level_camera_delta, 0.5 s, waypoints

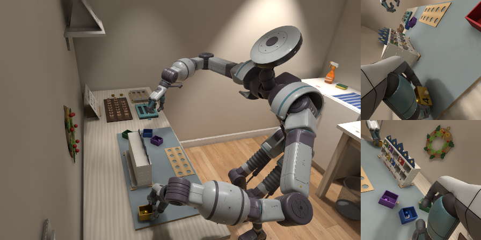R -120 757 1374, -9 99 -11, -65 -14 -74, 18, tips 24 32 133, 25 85 135, 9 55 92. L -77 863 712, -41 91 -11, 26 0 -97, 26, tips 22 -26 153, 23 -89 154, 9 -54 83. Base. Camera 909, 3 51 86, 100 -5 0

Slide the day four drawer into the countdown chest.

R500500500500500500501t500500500i501500499m500500500 L546445568500501501485t501482497i502518496m500499495 B500500500
